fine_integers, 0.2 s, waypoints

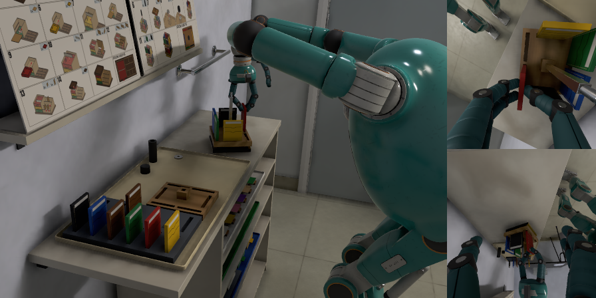R 619 -221 173, -14 55 -82, -97 -23 1, 126, tips 0 -75 146, 12 74 147, -12 74 147. L 543 -37 132, -8 -3 -100, 76 64 -8, 3, tips 0 10 145, 12 -9 147, -12 -10 146. Base. Camera -140 1273 611, 46 -79 -40, -86 -51 3
61941,-22113,17283,-21153,16738,6626,12610,0,-7489,14558,1152,7363,14674,-1152,7364,14674,54343,-3655,13175,-13036,-27955,983,268,0,1028,14541,1152,-899,14680,-1151,-1000,14615,0,0,0

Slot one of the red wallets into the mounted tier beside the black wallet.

61952,-22118,17315,-21156,16732,6598,12610,0,-7487,14559,1151,7360,14675,-1152,7361,14675,54339,-3653,12875,-13015,-27926,973,0,0,-401,13907,1152,366,14158,-1151,31,14181,-8,16,1
